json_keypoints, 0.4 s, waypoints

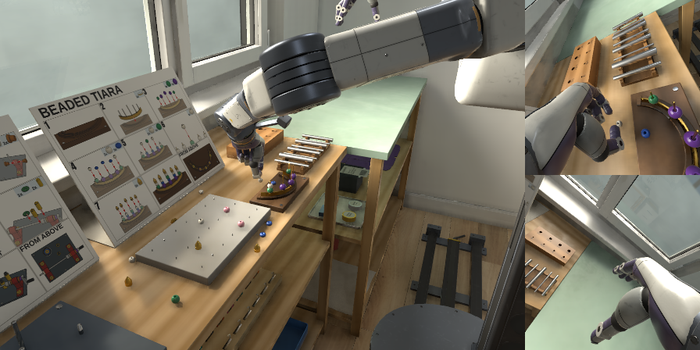R 431 -281 356, 0 0 -100, 100 0 0, 96, tips 15 -12 123, 21 106 124, 4 106 125, -13 107 122, -28 104 102. L 544 141 20, -10 -4 -99, -35 94 -1, 10, tips 18 -29 107, 18 -65 107, 6 -43 74, -10 -40 66, -21 -40 59. Base. Camera 113 969 475, 41 -80 -44, -89 -45 -1
{"right": {"points": [431.1, -280.8, 475.7, 373.1, -280.9, 355.7, 489.1, -280.8, 355.7], "thumb": [14.9, -12.0, 123.1], "index": [21.1, 105.7, 124.2], "middle": [3.9, 106.3, 125.3], "ring": [-12.5, 106.7, 121.6], "little": [-28.1, 104.4, 102.2]}, "left": {"points": [556.2, 145.6, 139.7, 539.0, 154.4, 20.4, 549.3, 126.6, 20.5], "thumb": [17.7, -29.4, 106.8], "index": [17.6, -65.0, 107.3], "middle": [5.8, -43.1, 73.9], "ring": [-9.9, -40.0, 66.0], "little": [-21.3, -39.5, 59.2]}, "base": [0.0, 0.0, 0.000]}

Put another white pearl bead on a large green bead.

{"right": {"points": [431.2, -281.0, 475.7, 373.1, -281.0, 355.7, 489.1, -280.9, 355.7]}, "left": {"points": [555.5, 144.0, 114.5, 538.4, 152.7, -4.9, 548.7, 125.1, -4.7], "thumb": [17.7, -29.5, 106.8], "index": [17.5, -64.8, 107.2], "middle": [5.7, -43.2, 74.1], "ring": [-10.0, -39.4, 65.7], "little": [-21.1, -39.4, 59.2]}, "base": [0.0, -0.1, 0.000]}
